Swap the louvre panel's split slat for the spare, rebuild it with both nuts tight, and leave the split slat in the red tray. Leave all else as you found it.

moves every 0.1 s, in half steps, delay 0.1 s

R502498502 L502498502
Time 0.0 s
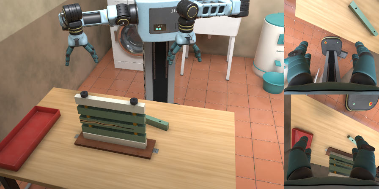C537 R425639515500600500599500514112t519434631i519566631m481566631r481434631e401616580 L541637507500600500401500486112t519566631i519434631m481434631r481566631e605595547

hold
R506500497496504498500
R509504487492508499500
R516508476485514496500
R522510463479520494500
R529512453471526489500
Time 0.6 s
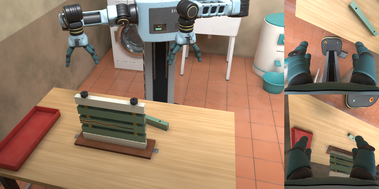C537 R426639513501600496600499510112t519434631i519566631m481566631r481434631e401617580 L541637507500600500401500486112t519566631i519434631m481434631r481566631e605595547

R538510440464532486500
R547508431459538478500
R556502422455540471500e500518500 Le498502498
R565496415450542461500e502524500 L502500504
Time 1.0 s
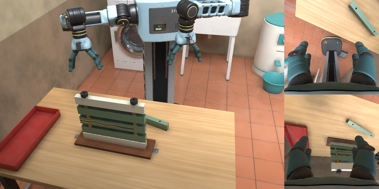C537 R432642502506597477599492493112t519434631i519566631m481566631r481434631e401617580 L541637507500600500401500486112t519566631i519434631m481434631r481566631e605595547

R579484411447542451500e500524502
R591470412443542442500e502524500
R606454418444538430500e504526496
R619436429445532415500e504530498
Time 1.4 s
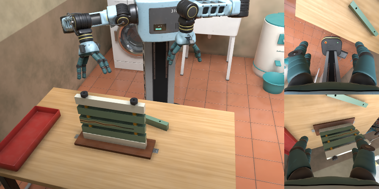C537 R444640486519583447589463475112t519434631i519566631m481566631r481434631e402620580 L541637507500600500401500486112t519566631i519434631m481434631r481566631e605595547

R633418445447522401500e504532498
R643400468452510391500e505534493
R648380496455494380500e507538491
R639360519458480374500e508534485
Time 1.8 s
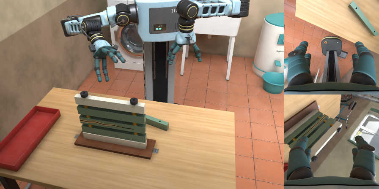C537 R469624474547539421545412483112t519434631i519566631m481566631r481434631e402625579 L541637507500600500401500486112t519566631i519434631m481434631r481566631e605595547

R610342532456468374500e512536479
R570334533452460389500e515532468
R544346539448450411500e518520458
R540374554449436435500e519508450
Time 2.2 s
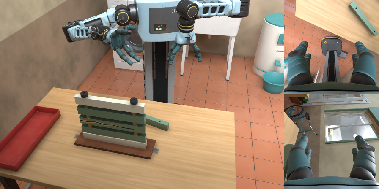C537 R486600477565485426485401507112t519434631i519566631m481566631r481434631e404630576 L541637507500600500401500486112t519566631i519434631m481434631r481566631e605595547

R557416580452418463500e520498444
R576462607461404490500e524498441
R588504625472392517500
R589544635485388544500
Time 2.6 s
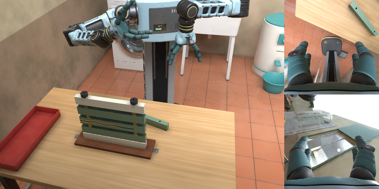C537 R496582492581447474450415516112t519434631i519566631m481566631r481434631e408631565 L541637507500600500401500486112t519566631i519434631m481434631r481566631e605595547

R579580634496390571500
R557610621504402596500e528454439
R531624599502422612500e526442445
R506620574493448619500e523438455
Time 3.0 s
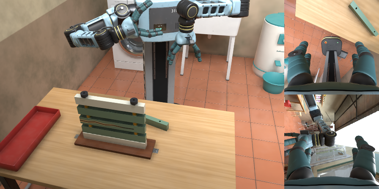C537 R509594513594476526476403497112t519434631i519566631m481566631r481434631e412627557 L541637507500600500401500486112t519566631i519434631m481434631r481566631e605595547

R485606548480468617500e518434466
R466590524472484610500e516430476 Le500498500
R450576503469496604500e513426487
R434560487468508598500e510432495
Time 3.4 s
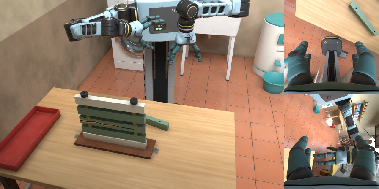C537 R507614523579539547542409505112t519434631i519566631m481566631r481434631e415616551 L541637507500600500401500486112t519566631i519434631m481434631r481566631e605595547

R425542476467516590500e506440501
R418524469469522584500e506444503 L500498502
R418510467470526576500e507444507
R418498467471530567500e505446512
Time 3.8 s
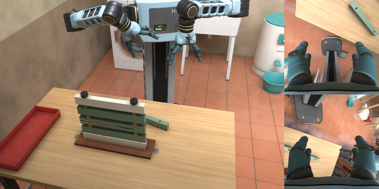C537 R494624519548582531583446513112t519434631i519566631m481566631r481434631e415605552 L541637507500600500401500486112t519566631i519434631m481434631r481566631e605595547

R424488470474530559500e505458510
R431480473475528551500e505462510
R439478478478526543500e505468510
R450480483482522534500e503474510
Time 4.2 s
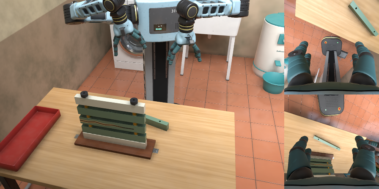C537 R479624513518598511598482502112t519434631i519566631m481566631r481434631e416597554 L541637507500600500401500486112t519566631i519434631m481434631r481566631e605595547

R463482490487518526500e503482506
R475486495490512517500e502486504
hold
R496496500
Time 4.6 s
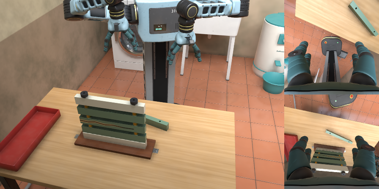C537 R471621510501600501600499491112t519434631i519566631m481566631r481434631e416593556 L541637507500600500401500486112t519566631i519434631m481434631r481566631e605595547

hold
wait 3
R502498504
R505498506
hold
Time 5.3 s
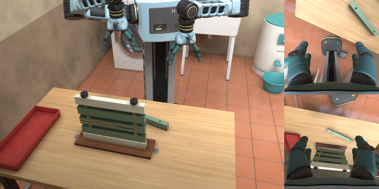C537 R470620510500600500600500490112t519434631i519566631m481566631r481434631e416593556 L541637507500600500401500486112t519566631i519434631m481434631r481566631e605595547

hold
R502498504
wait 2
B502499497
B509495489
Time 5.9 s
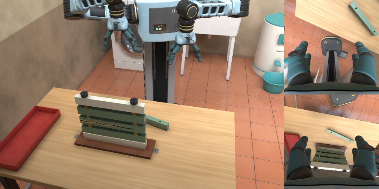C537 R471620510500600500600500490112t519434631i519566631m481566631r481434631e416593556 L541637507500600500401500486112t519566631i519434631m481434631r481566631e605595547

B520490476
B531483463
B540478452
B547474444
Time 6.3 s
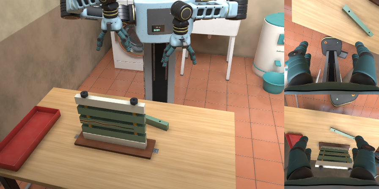C537 R462620507500600500599500484112t519434631i519566631m481566631r481434631e409593555 L531637499500600500400500493112t519566631i519434631m481434631r481566631e597595534

B550472438
B551471436
B550472438
B546474443
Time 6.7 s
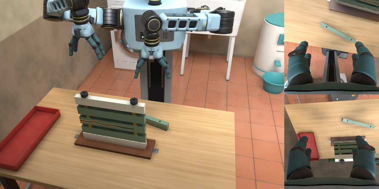C537 R433621496500600500594500467112t519434631i519566631m481566631r481434631e390593554 L500638477500600500401500510112t519566631i519434631m481434631r481566631e572595501

B539477451
B531483462
B521489475
B510495488
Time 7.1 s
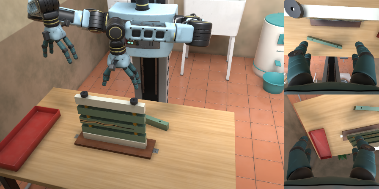C537 R405621493501600500588499453112t519434631i519566631m481566631r481434631e373593557 L469638464501600500403501526112t519566631i519434631m481434631r481566631e544595475

hold
hold
hold
hold
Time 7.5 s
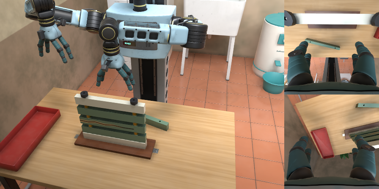C537 R405620494500600500588500452112t519434631i519566631m481566631r481434631e372593558 L468637464500600500404500527112t519566631i519434631m481434631r481566631e543595474

hold
hold
hold
hold
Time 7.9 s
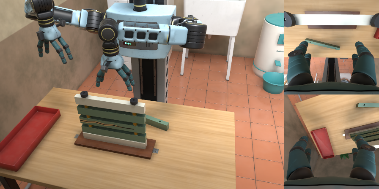C537 R404621493500600500588500452112t519434631i519566631m481566631r481434631e372593557 L467638463500600500404500527112t519566631i519434631m481434631r481566631e542595474

hold
hold
R506498497t500503500i500497500m500497500r500503500 L506496495500502500500t500497500i500504500m500504500r500496500
R512498495t500512500i500488500m500488500r500512500 L511494491500506500500t500488500i500512500m500512500r500488500
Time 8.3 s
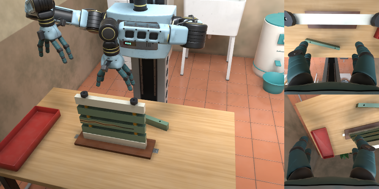C537 R404620494500600500588500452112t519434631i519566631m481566631r481434631e372593557 L467637463500600500404500527112t519566631i519434631m481434631r481566631e542595474

R517498488t500512500 L516492484500514500500t500488500i500512500m500512500r500488500
R520500484t500511500i500489500m500489500r500511500 L520490480500524500500t500489500i500511500m500511500r500489500
R526500477t500511500i500489500m500489500r500511500 L522490478500536500500t500489500i500511500m500511500r500489500
R529502473500502500500t500511500i500489500m500489500r500511500 L522490478500548500500t500489500i500511500m500511500r500489500
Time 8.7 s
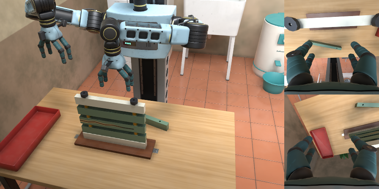C537 R406620492500600500588500452092t519446631i519555631m481555631r481445631e373592555 L469636461500600500406500534092t519554631i519446631m481446631r481555631e544595474

R533502466t500511500i500489500m500489500r500511500 L520490478500558500500t500489500i500511500m500511500r500489500
R534504462500504500500t500511500i500489500m500490500r500511500 L520490478500564500500t500489500i500511500m500511500r500489500
R538506458498504500500t500511500i500489500m500489500r500511500 L520490480498568500500t500489500i500511500m500511500r500489500
R539508454498506500500t500511500i500489500m500489500r500511500 L520490480500570500500t500488500i500511500m500511500r500489500
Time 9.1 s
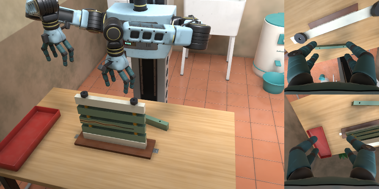C537 R411621486500600501587500451068t519459631i519543632m481543632r481457631e376590549 L472635457501600500421500562068t519541631i519457631m481457631r481543631e545596473

R539510450t500512500i500489500m500489500r500511500 L518490482500572500500t500488500i500511500m500511500r500489500
R539512448500506500500t500511500i500488500m500488500r500512500 L518492482500572500500t500489500i500512500m500512500r500488500
R538514446498506500500t500506500i500489500m500489500r500511500 L516492482500572500500t500494500i500511500m500511500r500489500
R539514448498508500500t500504499i500494499m500494499r500506499 L516492482500572502500t500496500i500506500m500506500r500494500
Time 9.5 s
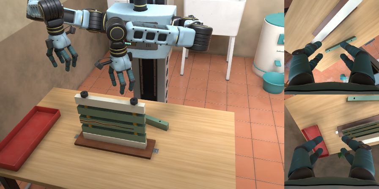C537 R417623477500600501585500448042t519473632i519531632m481531632r481469632e381588541 L475633453501600500454500589041t519527631i519469632m481469632r481531632e547597473

R537514448498508500500t500504499i500495499m500495499r500505499 L516492484500572500500t500496499i500505499m500505499r500495499
R537514448t500501500i500498500r500502500 L516492484500572500500t500499500i500502500m500502500r500498500e509484505
R537516448498506500500i500499500 L516492484498572500500e509482505
R539516448498506500500 L516492482498570500500t500501500
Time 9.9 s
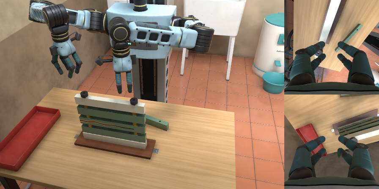C537 R423625468500600501583500444030t519478631i519524631m481524631r481476631e387587532 L478632450500600500495500600029t519522631i519477631m481477631r481524631e548597473

R539516452498506500500 L518494482500570500500
R539516456498506500500 L518494480500570500500
R538516462 L518494480500572500500
R537514468 L520496480500570500500
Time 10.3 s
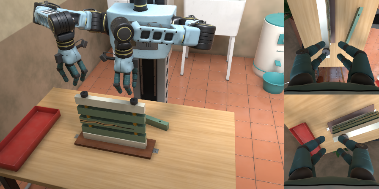C537 R430628459500600500581500441030t519477631i519523631m481523631r481477631e394587525 L480631446500600500537500593030t519523631i519477632m481477632r481523632e550596473

R534516476500502500500 L520498480500564500500
R531516485 L520502478500556500500
R523518491 L518506480500546500500
R516520496 L514512482500536500500
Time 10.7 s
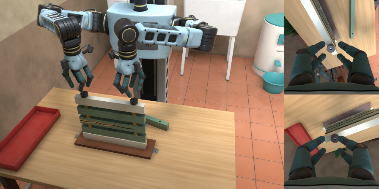C537 R436631454500600501580501440030t519477631i519523631m481523631r481477631e399588520 L484631442500600500570500572030t519523631i519477632m481477632r481523632e551597473

R508524501 L511518489500524500500
R502528502 L508526495500514500500
R500526502 L504530500
R500522502 L502532502
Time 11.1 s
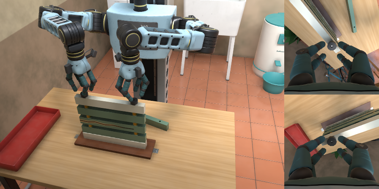C537 R438635453500600501580501440030t519477631i519523631m481523631r481477631e400590519 L486634439500600501581500559030t519523631i519477632m481477632r481523632e552599472

R500516504 L500528502
R500512504 L500522502
L500512502
R500502502
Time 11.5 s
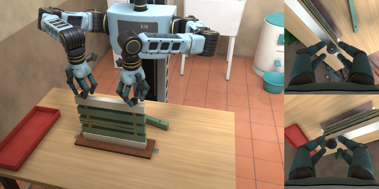C537 R438639453500600500580500440030t519477631i519523631m481523631r481477631e399591518 L486639439500600501582500558030t519523631i519477632m481477632r481523632e553601472

hold
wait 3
R498500502 L502498504
hold
hold
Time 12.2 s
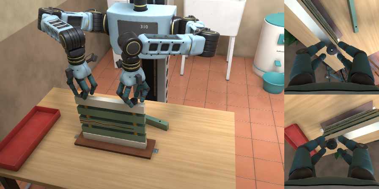C537 R437639453500600500580500440030t519477631i519523631m481523631r481477631e399591518 L486639439500600500581500558030t519523631i519477632m481477632r481523632e553601472

L500498504
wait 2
R502500504498500500500t500512500i500488500m500489501r500513500 L500502502498500500500t500488500i500512499m500512499r500488499
R503502506t500513500 L500506502
Ri500489500m500489500r500509500 Lt500493500i500506499m500506499r500493499
R502502504500492500500t500507497i500490496m500490496r500511496 L500502504500492500500t500494497i500511496m500511496r500489496
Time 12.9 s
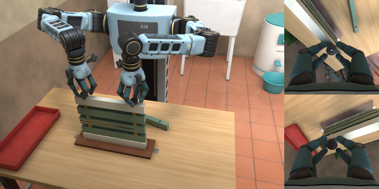C537 R438640453500600500580500440012t519487632i519515631m481515632r481486632e398591519 L486640439500600500581500558012t519513631i519486631m481486631r481514631e554602472

R502500502500452500500t500501500i500497500m500497500r500502500e504500498 L500500502500452500500t500498500i500503500m500503500r500497500
R500500502500404500500m500497500r500501500 L500498502500404500500t500492497i500511496m500511496r500490496
R500498504500368500500t500502500i500496499m500496499r500505498 L500498502500370500500t500486494i500520490m500519490r500480490
R500498504500356500500t500508497i500488495m500488495r500514494 L500498504500356500500t500480489i500528482m500529482r500471482e496486502
